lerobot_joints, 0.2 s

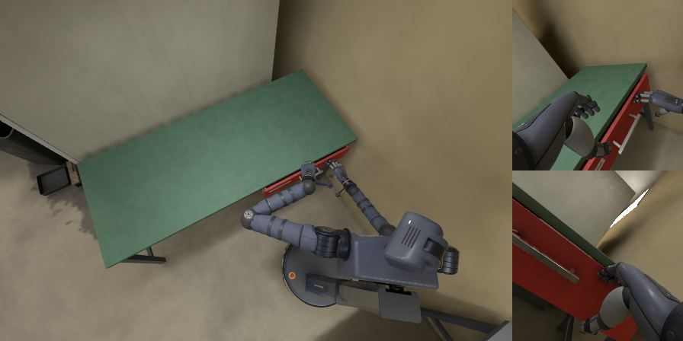R joints 20 -3 -31 52 -32 14 38, 615 69 733, 57 42 -71, 57 42 71, 89, tips 15 -5 124, 21 99 125, 4 99 125, -13 99 122, -27 98 106. L joints 27 71 -42 137 28 -60 73, 465 236 967, 21 -20 -96, -98 -5 -21, 61, tips 15 -9 124, 21 -85 125, 4 -85 125, -13 -85 121, -27 -88 109. Torso joints 721. Base. Camera -61 495 2183, 38 4 -92, 13 -99 1
{"right_j1.pos": 20.0, "right_j2.pos": -3.0, "right_j3.pos": -30.6, "right_j4.pos": 51.9, "right_j5.pos": -32.4, "right_j6.pos": 14.4, "right_j7.pos": 38.3, "right_grip.pos": 93, "right_thumb_x.pos": 14.5, "right_thumb_y.pos": -5.4, "right_thumb_z.pos": 124.0, "right_index_x.pos": 20.8, "right_index_y.pos": 98.9, "right_index_z.pos": 125.5, "right_middle_x.pos": 4.0, "right_middle_y.pos": 99.1, "right_middle_z.pos": 125.1, "right_ring_x.pos": -12.9, "right_ring_y.pos": 99.4, "right_ring_z.pos": 122.0, "right_little_x.pos": -27.3, "right_little_y.pos": 97.6, "right_little_z.pos": 105.8, "left_j1.pos": 26.9, "left_j2.pos": 71.4, "left_j3.pos": -42.4, "left_j4.pos": 136.6, "left_j5.pos": 27.9, "left_j6.pos": -60.5, "left_j7.pos": 73.1, "left_grip.pos": 64, "left_thumb_x.pos": 14.5, "left_thumb_y.pos": -8.7, "left_thumb_z.pos": 124.3, "left_index_x.pos": 21.2, "left_index_y.pos": -84.7, "left_index_z.pos": 125.1, "left_middle_x.pos": 4.0, "left_middle_y.pos": -85.2, "left_middle_z.pos": 124.8, "left_ring_x.pos": -12.7, "left_ring_y.pos": -85.4, "left_ring_z.pos": 121.4, "left_little_x.pos": -27.4, "left_little_y.pos": -87.6, "left_little_z.pos": 109.3, "t1.pos": 720.5, "forward.pos": 0.0, "left.pos": 0.0, "turn_left.pos": 0.0}

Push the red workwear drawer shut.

{"right_j1.pos": 21.5, "right_j2.pos": -3.7, "right_j3.pos": -31.1, "right_j4.pos": 49.6, "right_j5.pos": -30.1, "right_j6.pos": 14.7, "right_j7.pos": 36.3, "right_grip.pos": 94, "right_thumb_x.pos": 14.6, "right_thumb_y.pos": -5.4, "right_thumb_z.pos": 124.1, "right_index_x.pos": 21.9, "right_index_y.pos": 102.0, "right_index_z.pos": 123.9, "right_middle_x.pos": 4.0, "right_middle_y.pos": 99.3, "right_middle_z.pos": 125.0, "right_ring_x.pos": -12.8, "right_ring_y.pos": 99.7, "right_ring_z.pos": 122.0, "right_little_x.pos": -27.4, "right_little_y.pos": 98.6, "right_little_z.pos": 105.7, "left_j1.pos": 26.9, "left_j2.pos": 71.4, "left_j3.pos": -42.5, "left_j4.pos": 136.4, "left_j5.pos": 27.9, "left_j6.pos": -60.3, "left_j7.pos": 73.1, "left_grip.pos": 64, "left_thumb_x.pos": 14.5, "left_thumb_y.pos": -8.4, "left_thumb_z.pos": 124.3, "left_index_x.pos": 21.1, "left_index_y.pos": -84.2, "left_index_z.pos": 125.1, "left_middle_x.pos": 4.0, "left_middle_y.pos": -84.6, "left_middle_z.pos": 124.8, "left_ring_x.pos": -12.7, "left_ring_y.pos": -84.8, "left_ring_z.pos": 121.4, "left_little_x.pos": -27.3, "left_little_y.pos": -87.6, "left_little_z.pos": 109.3, "t1.pos": 721.1, "forward.pos": 0.2, "left.pos": 0.0, "turn_left.pos": 0.0}
